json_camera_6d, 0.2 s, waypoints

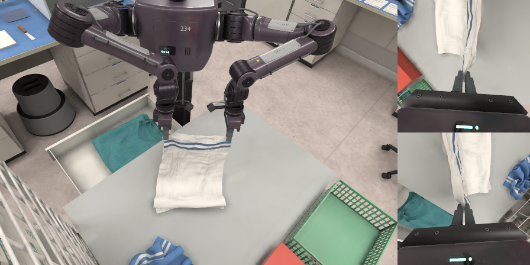R -129 13 999, -7 78 62, 3 62 -78, 5. L 120 19 1017, -6 78 62, -3 -62 78, 5. Base. Camera 1816, 7 -61 -79
{"right": {"position": [-0.129, 0.013, 0.999], "rotation": [0.997, 0.033, 0.067, 0.032, 0.620, -0.784], "gripper": 0.005}, "left": {"position": [0.120, 0.019, 1.017], "rotation": [-0.997, -0.029, -0.066, -0.033, -0.624, 0.781], "gripper": 0.005}, "base": [0.000, 0.000, 0.000]}

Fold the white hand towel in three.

{"right": {"position": [-0.132, 0.012, 1.063], "rotation": [0.997, 0.030, 0.065, 0.027, 0.677, -0.736], "gripper": 0.007}, "left": {"position": [0.117, 0.018, 1.081], "rotation": [-0.998, -0.026, -0.062, -0.028, -0.677, 0.736], "gripper": 0.006}, "base": [0.000, 0.000, 0.000]}
